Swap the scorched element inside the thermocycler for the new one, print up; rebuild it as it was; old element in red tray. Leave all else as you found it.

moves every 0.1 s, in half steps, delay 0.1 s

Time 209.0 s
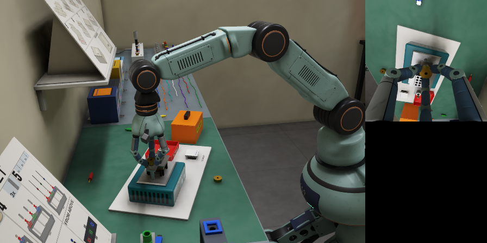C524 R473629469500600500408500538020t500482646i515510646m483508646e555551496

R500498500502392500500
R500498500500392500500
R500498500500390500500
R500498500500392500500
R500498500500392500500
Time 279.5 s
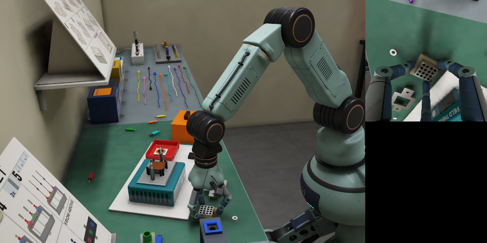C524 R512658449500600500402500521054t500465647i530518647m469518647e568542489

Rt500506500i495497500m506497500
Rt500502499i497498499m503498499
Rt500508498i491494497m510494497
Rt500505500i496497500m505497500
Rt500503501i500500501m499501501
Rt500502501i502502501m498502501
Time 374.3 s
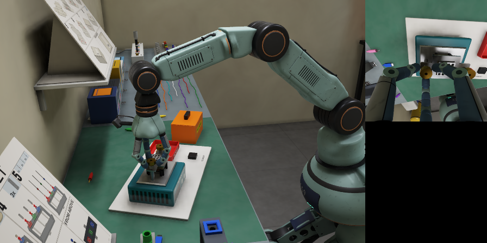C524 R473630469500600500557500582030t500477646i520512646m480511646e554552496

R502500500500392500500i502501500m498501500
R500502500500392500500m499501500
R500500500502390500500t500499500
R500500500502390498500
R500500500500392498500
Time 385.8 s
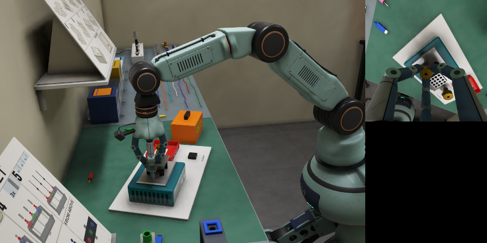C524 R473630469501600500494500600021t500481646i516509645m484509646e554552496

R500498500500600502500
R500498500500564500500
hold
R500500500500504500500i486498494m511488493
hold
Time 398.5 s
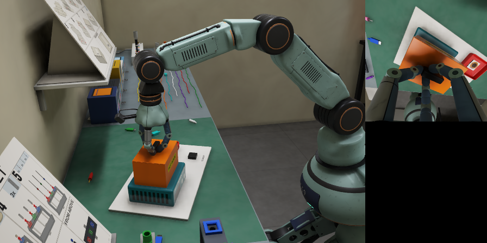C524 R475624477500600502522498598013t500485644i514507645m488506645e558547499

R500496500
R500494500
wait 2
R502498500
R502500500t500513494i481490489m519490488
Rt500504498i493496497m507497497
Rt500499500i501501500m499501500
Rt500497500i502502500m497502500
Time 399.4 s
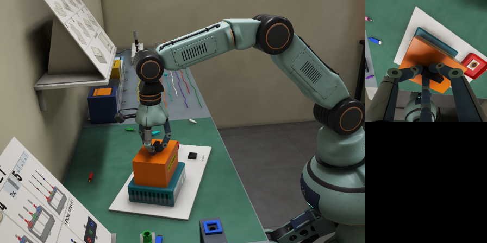C524 R475624477500600502521498598015t500484645i515507646m488506646e558547499

R500496500t500495500i504503500m496502500
R500480500t500483501i513509500m484510500
R502460500t500491501i506505500m492506501
R509438498t500484501i513509500m484510501
R517426496t500486500i513508500m486509500
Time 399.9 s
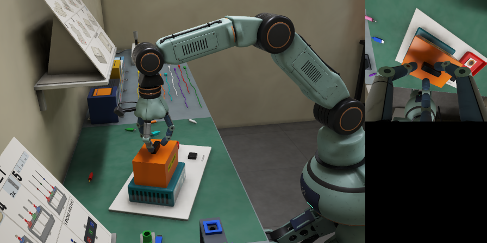C524 R476618477500600503521498598040t500471646i525514646m476513646e559547499

R532428493
R545438489t500493500
R541456490
R528474494
R515486495
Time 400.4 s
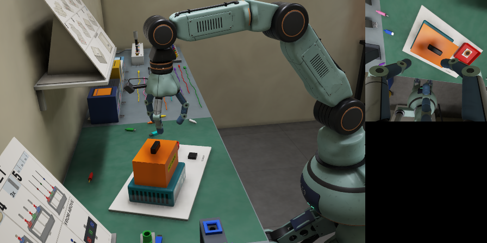C524 R485602475499600503521498598069t500457646i537521646m463521646e567540500

R509494498
hold
R500498500
hold
hold
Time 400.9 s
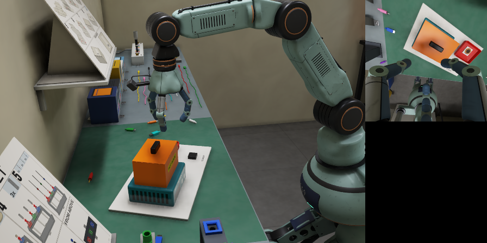C524 R486600474500600503521497598070t500457646i537521646m463522646e569538500

hold
hold
hold
hold
hold
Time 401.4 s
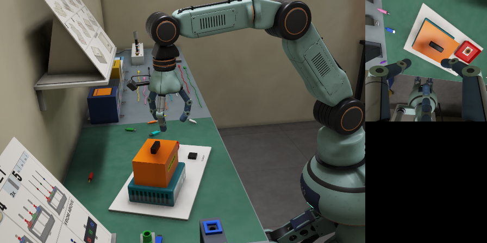C524 R486600474500600503521497598070t500457646i537521646m463522646e569538500

hold
hold
hold
hold
hold
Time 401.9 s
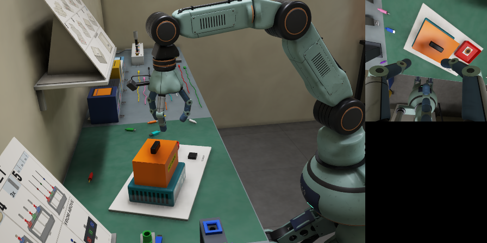C524 R486600474500600503521497598070t500457646i537521646m463522646e569538500

done
